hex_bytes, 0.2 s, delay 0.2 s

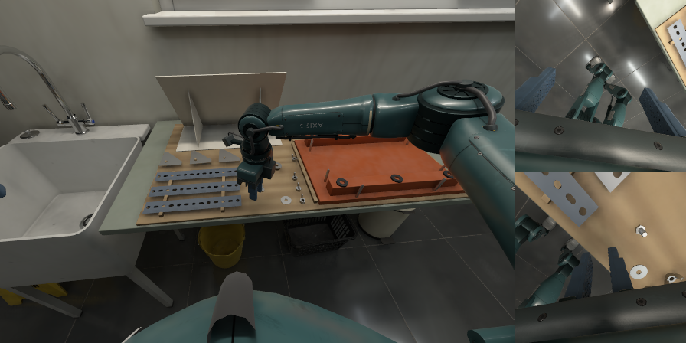R -4 410 361, -1 100 -1, 40 1 92, 22. L -386 192 134, 0 100 1, 73 -1 69, 110. Base. Head -5 43. Camera 482, 0 68 73, 100 0 0

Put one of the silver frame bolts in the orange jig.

80087B7E77FE802884CDB800800800800800800000800800800800800
